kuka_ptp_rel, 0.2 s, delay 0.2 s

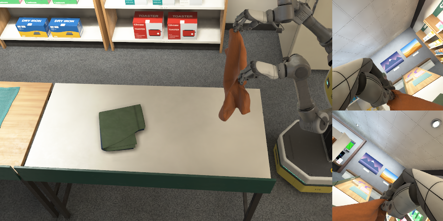R joints 128 29 -59 45 -130 73 -136, 751 54 619, 68 0 -74, 74 0 68, 0, tips 17 41 134, 27 55 136, 6 54 136, -11 51 131. L joints 98 57 -23 72 47 -79 21, 752 393 629, 67 0 -74, -74 0 -67, 0, tips 17 -42 134, 26 -55 136, 6 -53 136, -11 -52 132. Torso joints 553. Base. Camera 966 1388 1693, 7 -60 -79, -100 -7 -4

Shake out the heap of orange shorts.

R: PTP_REL {A1 0.72, A2 -1.77, A3 0.48, A4 -5.74, A5 0.23, A6 -2.20, A7 -3.28}
L: PTP_REL {A1 2.71, A2 -1.37, A3 -1.37, A4 -4.79, A5 -0.39, A6 1.48, A7 -1.90}
